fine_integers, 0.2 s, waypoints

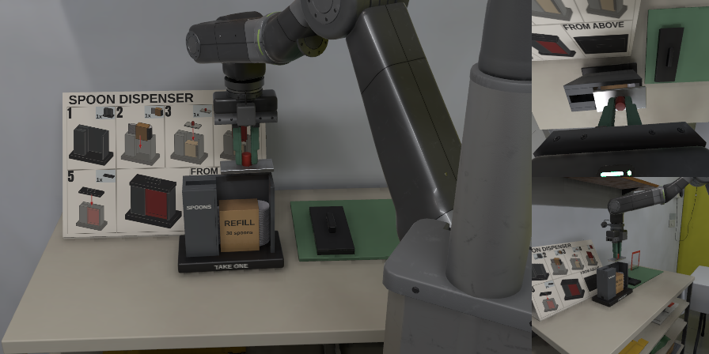R 382 529 211, 0 -1 -100, 56 -83 1, 17. Base. Camera -593 -61 715, 79 44 -43, 49 -87 0
38237,52911,21134,29973,9155,24,1717,0,0,0

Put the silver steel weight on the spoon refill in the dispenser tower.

37666,53361,20271,30040,9328,-20,39,7,-11,-2
